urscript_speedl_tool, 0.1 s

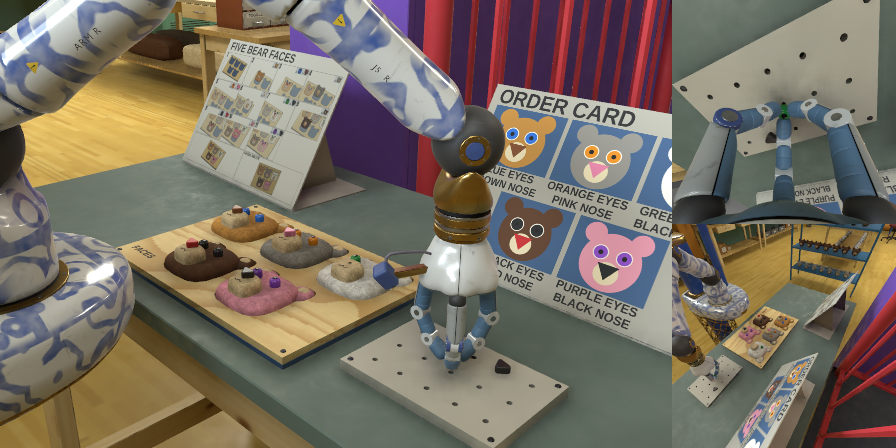R 137 446 689, 0 100 -1, 16 1 99, 9, tips 0 -12 145, 11 7 145, -11 6 145. Base. Camera 488, 0 38 92, 100 0 0

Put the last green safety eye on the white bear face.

speedl(in_tool([0.000, 0.009, -0.116, 0.00, 0.00, 0.00]), a=5)
rq_move(255)
set_thumb([0.000, 0.000, 0.000])
set_index([0.000, 0.000, 0.000])
set_middle([0.000, 0.000, 0.000])
set_base([0.000, 0.000, 0.00])
